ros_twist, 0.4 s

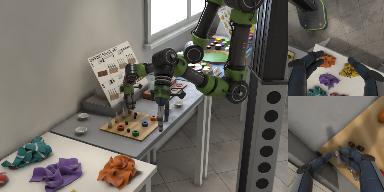R 543 -301 47, -4 8 -100, -43 90 9, 21, tips 0 -19 145, 12 20 146, -12 19 146. L 388 399 312, 0 0 -100, 17 99 0, 59, tips 0 38 145, 12 -38 146, -12 -38 146. Base. Camera 448 1647 968, 0 -92 -40, -100 0 -1

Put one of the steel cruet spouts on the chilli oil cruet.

right_twist: {linear: {x: 0.000, y: 0.000, z: -0.002}, angular: {x: 0.00, y: 0.00, z: 0.00}}
right_gripper: {position: 0.003}
right_thumb: {thumb_x: 0.000, thumb_y: 0.010, thumb_z: -0.003}
right_index: {index_x: 0.000, index_y: -0.013, index_z: -0.001}
right_middle: {middle_x: 0.000, middle_y: -0.010, middle_z: -0.001}
left_twist: {linear: {x: 0.000, y: 0.000, z: 0.000}, angular: {x: 0.00, y: 0.00, z: 0.00}}
left_gripper: {position: 0.059}
left_thumb: {thumb_x: 0.000, thumb_y: 0.000, thumb_z: 0.000}
left_index: {index_x: 0.000, index_y: 0.000, index_z: 0.000}
left_middle: {middle_x: 0.000, middle_y: 0.000, middle_z: 0.000}
cmd_vel: {linear: {x: 0.000, y: 0.000}, angular: {z: 0.000}}
